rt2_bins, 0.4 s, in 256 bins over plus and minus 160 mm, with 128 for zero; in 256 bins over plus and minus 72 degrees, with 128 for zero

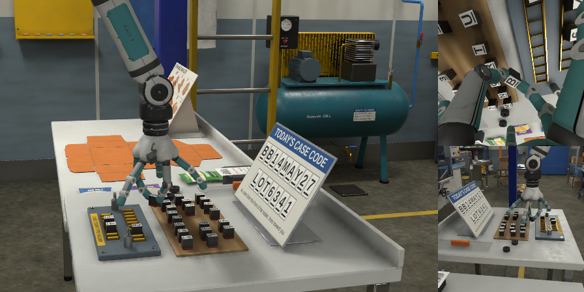R 574 -21 65, 0 0 -100, -27 96 0, 86, tips 0 -18 147, 111 -36 130, 10 14 147, -69 95 129, -111 -36 130. Base. Camera 178 -1453 563, 35 90 -25, 93 -35 2

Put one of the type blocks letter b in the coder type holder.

0 97 159 128 127 128 190 140 128 128 128 128 128 128 128 128 128 128 128 128 128 128 128 128 128 128
